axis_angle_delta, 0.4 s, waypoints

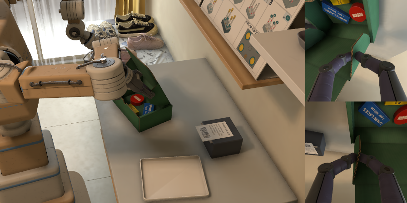R 489 -192 1006, 66 12 -74, -17 99 1, 0, tips 0 -5 145, 0 9 146. L 451 -1 1006, 69 -31 -66, 8 93 -36, 0, tips 0 5 144, 0 -9 147. Base. Camera 92 -1188 1873, 29 71 -65, 93 -36 2

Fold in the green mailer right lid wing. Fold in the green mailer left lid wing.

right position: -1.8 -0.6 -3.7; rotation: -0.05 -0.90 0.44 6.3; thumb: 0.0 1.4 -0.7; index: 0.0 -2.0 -1.1
left position: -1.9 -0.2 -3.7; rotation: 0.47 -0.79 -0.39 7.0; thumb: 0.0 -1.0 -0.5; index: 0.0 2.4 -1.3
